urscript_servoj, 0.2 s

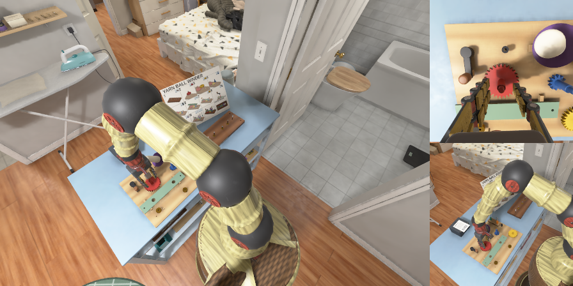R joints -15 25 32 98 0 26 10, 534 132 75, -1 -1 -100, 8 -100 0, 47. Torso joints 347. Base. Camera 30 145 966, 41 -39 -83, -68 -73 0
servoj([-0.2547, 0.4291, 0.5606, 1.7039, -0.0033, 0.4565, 0.1737])
rq_move(164)
set_torso([0.347])
set_base([0.000, 0.000, 0.0000])

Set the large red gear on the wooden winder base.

servoj([-0.2548, 0.4522, 0.5757, 1.6955, -0.0038, 0.4208, 0.1741])
rq_move(192)
set_base([0.000, 0.000, 0.0002])
